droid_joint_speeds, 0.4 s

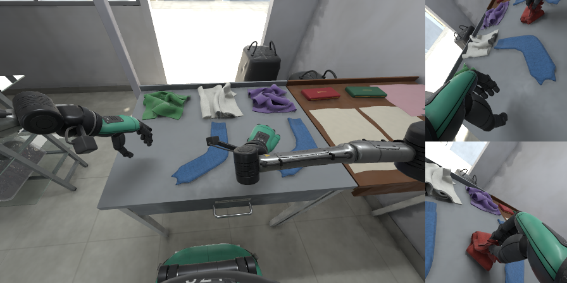R joints 80 47 -101 131 9 -115 116, 454 -191 868, 36 -27 -89, 72 -53 45, 0, tips 14 37 124, 21 52 126, 3 50 127, -12 47 122, -28 49 109. L joints 77 78 -75 127 79 -50 6, 439 187 899, 0 0 -100, -71 70 0, 45, tips 15 -17 124, 21 -77 125, 4 -77 125, -13 -78 122, -28 -79 109. Torso joints 222. Base. Head -5 42. Camera 147 -7 1267, 63 -6 -77, -9 -100 1

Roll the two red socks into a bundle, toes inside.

[-0.07, -0.05, -0.09, -0.02, -0.09, -0.01, 0.08, 1.00, 0.000, 0.000, 0.000, 0.000, 0.000, 0.000, 0.000, 0.000, 0.000, 0.000, 0.000, 0.000, 0.000, 0.000, 0.000, 0.00, 0.00, 0.00, 0.00, 0.00, 0.00, 0.00, 0.53, 0.000, 0.000, 0.000, 0.000, 0.000, 0.000, 0.000, 0.000, 0.000, 0.000, 0.000, 0.000, 0.000, 0.000, 0.000, -0.002, 0.000, 0.000, 0.000, 0.00, 0.00]
